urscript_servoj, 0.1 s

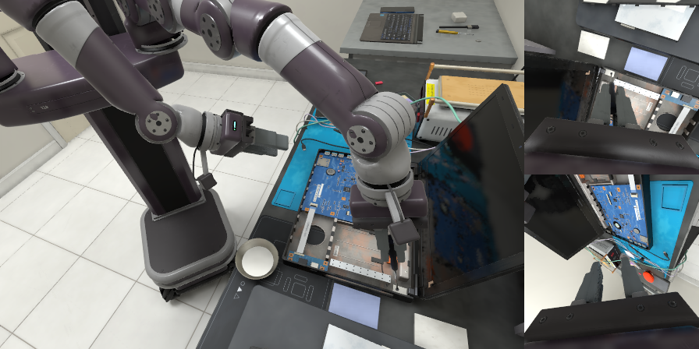R joints -43 56 17 75 122 38 154, 433 326 935, 14 86 -49, -60 -32 -73, 32. L joints 20 87 -5 30 1 48 122, 686 410 870, 33 11 -94, -57 -77 -29, 11. Torso joints 731. Camera 811 177 1291, -66 19 -73, 38 92 -10
servoj([-0.7592, 0.9749, 0.2996, 1.3027, 2.1245, 0.6659, 2.6916]) # right
rq_move(169) # right
servoj([0.3418, 1.5218, -0.0898, 0.5176, 0.0116, 0.8392, 2.1277]) # left
rq_move(225) # left
set_torso([0.731])

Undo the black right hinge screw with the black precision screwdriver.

servoj([-0.7591, 0.9760, 0.2986, 1.3015, 2.1229, 0.6654, 2.6935]) # right
servoj([0.3409, 1.5677, -0.1156, 0.4669, 0.0084, 0.8843, 2.6123]) # left
rq_move(255) # left
